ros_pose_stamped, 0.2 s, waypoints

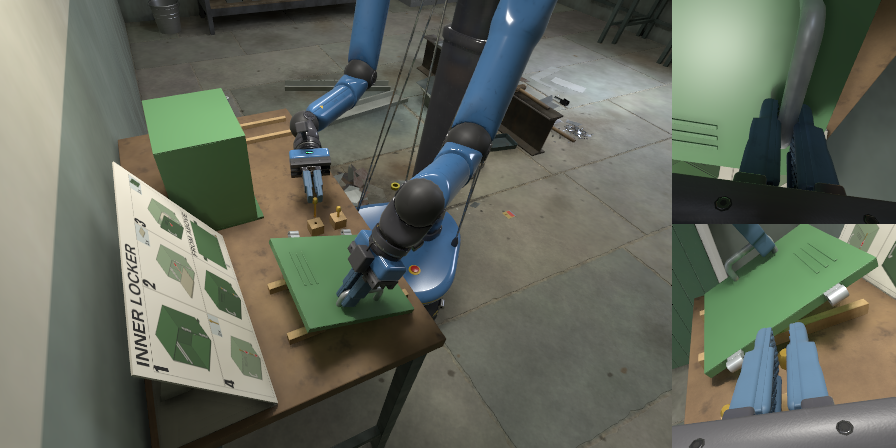R 551 100 891, 51 84 -21, 85 -52 0, 12. L 670 347 883, 47 -14 -87, 28 96 0, 12. Base. Camera 962 618 1477, -48 -51 -72, -76 65 4
right_pose: {position: {x: 0.5509, y: 0.1004, z: 0.8906}, orientation: {x: -0.678, y: -0.382, z: -0.548, w: 0.307}}
right_gripper: {position: 0.0115}
left_pose: {position: {x: 0.6696, y: 0.3474, z: 0.8832}, orientation: {x: 0.138, y: 0.958, z: -0.038, w: 0.249}}
left_gripper: {position: 0.0119}
base: {forward: 0.0000, left: 0.0000, turn_left: 0.000}

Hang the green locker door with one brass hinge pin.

right_pose: {position: {x: 0.5478, y: 0.0768, z: 0.9132}, orientation: {x: -0.674, y: -0.385, z: -0.545, w: 0.315}}
right_gripper: {position: 0.0000}
left_pose: {position: {x: 0.6615, y: 0.3498, z: 0.9112}, orientation: {x: 0.132, y: 0.922, z: -0.056, w: 0.359}}
left_gripper: {position: 0.0004}
